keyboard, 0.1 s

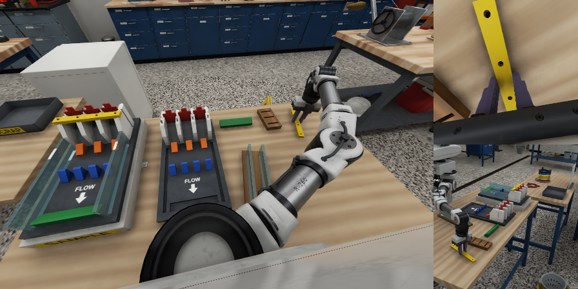R 403 491 546, 0 100 0, 99 0 -14, 23. Base. Head -10 52. Camera 508, 0 78 62, 100 0 0

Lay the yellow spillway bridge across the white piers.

> r5 x23
